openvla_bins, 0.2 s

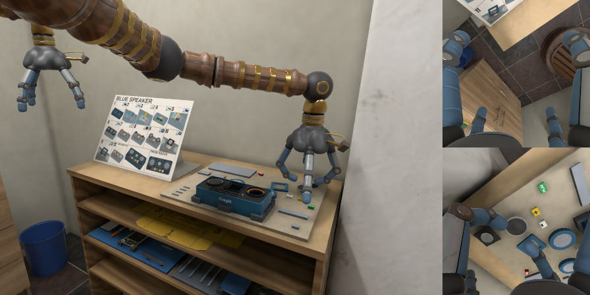R 256 106 767, -1 96 30, -95 -10 28, 46, tips 0 -33 163, 146 0 157, 0 33 163, -146 0 157. L -568 -154 867, -1 96 29, 95 10 -29, 195, tips 0 110 179, 110 0 179, 0 -110 179, -110 0 179. Camera 373, 1 -96 -29

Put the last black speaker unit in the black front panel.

127 139 132 128 128 128 60 128 128 128 128 128 128 128 128 128 128 128 128 128 128 128 128 128 128 255 128 128 128 128 128 128 128 128 128 128 128 128
